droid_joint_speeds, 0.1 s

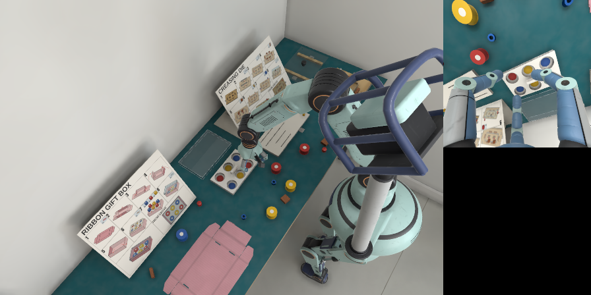R joints -16 23 114 -5 37 -13, 415 121 140, 0 -2 -100, 84 54 -1, 56, tips 0 -36 147, 32 18 147, -31 18 147. Torso joints 292. Base. Camera -24 741 1443, 37 -39 -84, -80 -59 -8

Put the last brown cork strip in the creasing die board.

[-0.53, 0.24, -0.43, -0.11, 0.20, 0.33, 0.60, 0.000, 0.000, 0.000, 0.000, 0.000, 0.000, 0.000, 0.000, 0.000, 0.000, 0.000, 0.000, 0.00]
